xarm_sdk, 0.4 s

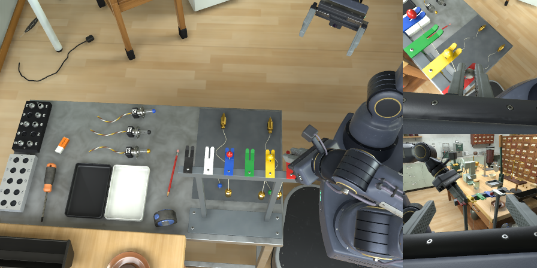R 276 -159 549, 25 97 -7, 97 -25 5, 110. L 304 96 421, 50 -40 -77, -62 -78 0, 14. Camera 370 551 1370, 15 -43 -89, -97 -24 -5
right.set_servo_cartesian([276.4, -159.0, 549.2, 142.3, -85.0, 113.3])
right.set_gripper_position(850)
left.set_servo_cartesian([303.9, 96.2, 420.8, -179.9, -40.0, -38.4])
left.set_gripper_position(109)

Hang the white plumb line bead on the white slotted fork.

right.set_servo_cartesian([276.4, -158.9, 549.2, 142.4, -85.0, 113.3])
left.set_servo_cartesian([306.7, 90.0, 421.9, -179.9, -40.1, -38.4])
left.set_gripper_position(1)
